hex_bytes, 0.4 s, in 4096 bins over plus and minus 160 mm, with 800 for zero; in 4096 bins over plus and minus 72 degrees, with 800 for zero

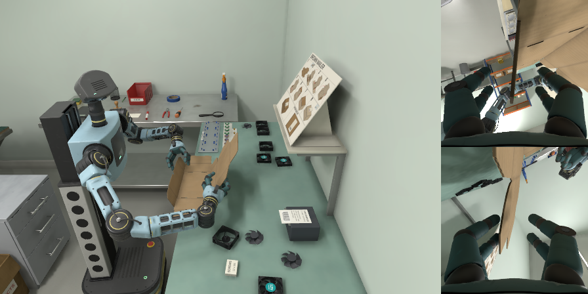R -31 761 1057, 20 -4 98, -91 -39 17, 44, tips 18 -30 130, 19 30 131, -19 30 131, -19 -30 131. L -242 845 1323, 14 47 -87, 94 -34 -3, 75, tips 19 46 131, 19 -45 131, -19 -46 131, -19 46 131. Base. Camera 1698, -1 49 87, 100 3 0

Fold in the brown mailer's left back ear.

8C6A3660F7BCA537DB9A78008008008008008008008008008008008009317FF5EB800800800530800800800800800800800800800800800800800800800
